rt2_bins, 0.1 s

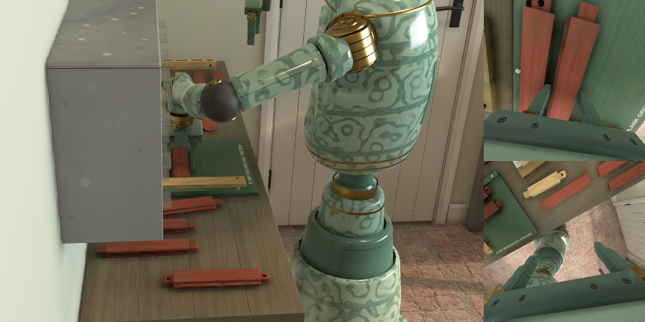R 334 -241 285, 0 0 -100, 0 -100 0, 110. L 469 135 27, 0 0 -100, -96 -26 0, 52. Base. Camera 102 1762 867, 11 -89 -44, -99 -14 4

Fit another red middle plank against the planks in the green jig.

0 128 128 128 128 128 128 0 127 132 134 128 128 137 134 128 128 128
